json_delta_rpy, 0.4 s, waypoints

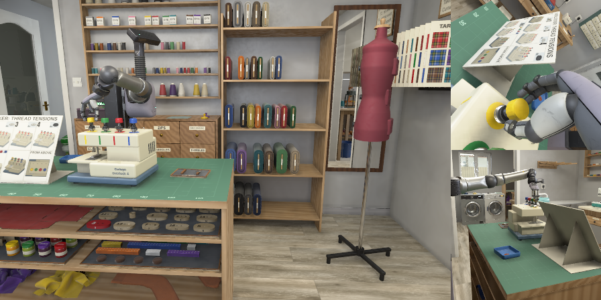R 73 -686 259, 0 0 -100, -98 20 0, 35, tips 12 16 104, 20 63 105, 5 63 105, -8 35 50. Base. Camera 722 -1871 388, -7 98 -21, 100 8 0

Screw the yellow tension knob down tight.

{"arm": {"position": {"x": -0.3, "y": 0.8, "z": -0.9}, "rotation": {"roll": 0.1, "pitch": 0.0, "yaw": 3.5}, "grip": 0.44, "thumb": {"thumb_x": 0.1, "thumb_y": -1.0, "thumb_z": 0.0}, "index": {"index_x": 0.0, "index_y": 0.5, "index_z": 0.0}, "middle": {"middle_x": 0.0, "middle_y": 0.5, "middle_z": 0.0}, "ring": {"ring_x": 0.0, "ring_y": -1.0, "ring_z": 4.4}}, "base": {"forward": -0.1, "left": 0.1, "turn_left": 0.0}}
